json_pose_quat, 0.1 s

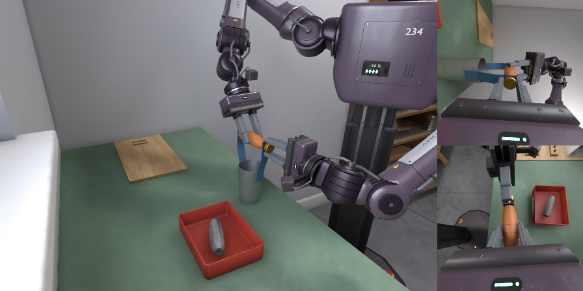R 354 -305 974, 30 47 -83, 85 -52 1, 33. L 390 -245 970, -52 -85 0, -4 2 100, 26. Base. Camera 1036 -80 1268, -82 -40 -41, -43 90 -1
{"right": {"position": [0.354, -0.305, 0.974], "rotation": [0.136, -0.834, -0.469, -0.256], "gripper": 0.033}, "left": {"position": [0.390, -0.245, 0.970], "rotation": [0.684, 0.677, -0.206, -0.178], "gripper": 0.026}, "base": [0.000, 0.000, 0.000]}

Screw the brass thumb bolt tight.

{"right": {"position": [0.353, -0.305, 0.974], "rotation": [0.136, -0.834, -0.470, -0.254], "gripper": 0.000}, "left": {"position": [0.391, -0.244, 0.971], "rotation": [0.685, 0.676, -0.206, -0.177], "gripper": 0.039}}
